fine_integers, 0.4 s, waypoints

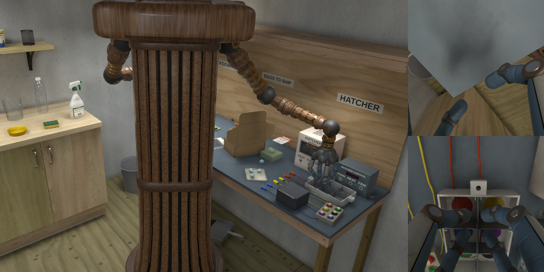R -65 -768 910, -1 1 -100, -15 -99 -1, 35, tips 0 -24 179, 25 0 179, -1 30 181, -28 1 180. L 729 88 1019, 0 0 -100, -67 -74 1, 46, tips 0 32 163, 144 0 159, 0 -33 163, -146 0 157. Base. Camera -1605 -22 1858, 91 -7 -42, -6 -100 3
-6463,-76755,90958,-31218,2290,200,3510,0,-2438,17890,2456,45,17918,-99,3032,18050,-2814,110,18014,72920,8779,101924,29277,-11251,-7,4580,0,3247,16300,14390,-4,15949,36,-3293,16290,-14626,-6,15725,0,0,0

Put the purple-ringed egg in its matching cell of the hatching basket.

-22052,-75356,92023,-31294,2305,96,2886,0,-2475,17891,2474,82,17961,1,2432,17950,-2414,10,17914,72890,8815,101943,29259,-11240,10,4575,0,3253,16301,14739,-4,15606,36,-3302,16283,-14606,-7,15798,6,10,7
